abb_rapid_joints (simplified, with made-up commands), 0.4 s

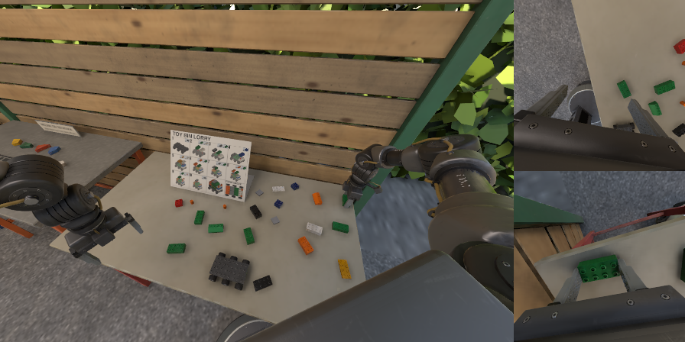R joints 79 60 -122 65 -49 11 48, 462 -617 16, 1 0 -100, -79 61 -1, 63. L joints 110 38 -128 115 -61 4 -166, 473 295 190, 0 0 -100, 52 -85 0, 110. Torso joints 792. Base. Camera 128 -27 712, 68 -24 -70, -33 -94 0
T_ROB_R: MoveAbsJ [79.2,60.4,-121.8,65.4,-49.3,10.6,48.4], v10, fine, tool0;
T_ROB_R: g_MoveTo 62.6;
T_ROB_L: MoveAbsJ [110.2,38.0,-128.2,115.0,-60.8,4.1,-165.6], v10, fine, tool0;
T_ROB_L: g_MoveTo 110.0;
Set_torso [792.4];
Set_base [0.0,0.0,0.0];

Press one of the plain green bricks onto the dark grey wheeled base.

T_ROB_R: MoveAbsJ [86.7,63.8,-122.2,76.5,-55.4,6.3,44.4], v150, fine, tool0;
T_ROB_R: g_MoveTo 52.0;
T_ROB_L: MoveAbsJ [110.2,38.1,-128.2,115.1,-60.8,4.1,-165.7], v10, fine, tool0;
Set_base [0.1,0.0,0.0];
